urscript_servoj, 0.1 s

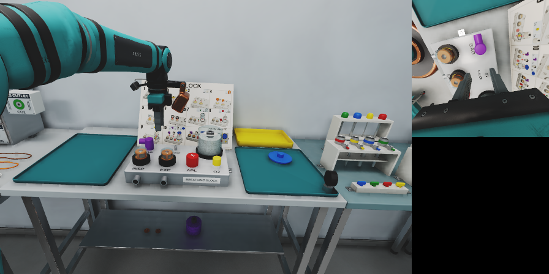R joints 28 6 91 0 82 80, 646 -304 155, 0 0 -100, 95 -30 0, 42. Camera -76 -241 436, 86 -29 -41, -30 -95 4
servoj([0.4808, 0.1038, 1.5952, 0.0007, 1.4391, 1.3921])
rq_move(159)

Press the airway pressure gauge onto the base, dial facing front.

servoj([0.5995, 0.1019, 1.5631, 0.0012, 1.4751, 1.0843])
